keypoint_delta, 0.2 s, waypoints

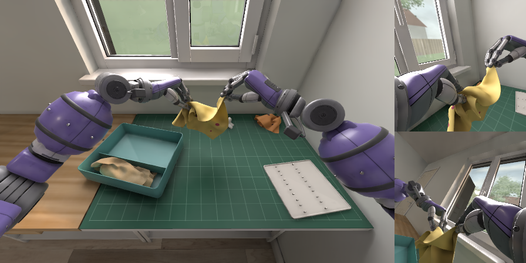R 82 210 387, -69 55 47, -37 -83 42, 0, tips 13 42 125, 19 51 126, 4 47 125, -13 47 122. L -26 265 425, 61 79 8, -44 42 -79, 0, tips 15 -38 126, 22 -52 126, 4 -52 126, -13 -48 122. Base. Head 4 42. Camera 519, 0 67 74, 100 0 0

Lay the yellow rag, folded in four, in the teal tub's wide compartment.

R499496500502503499502503499t503522492i500486494m500494497r500501500 L500503500499502496503498503t505461480i497524489m500511494r500500500 B500500500
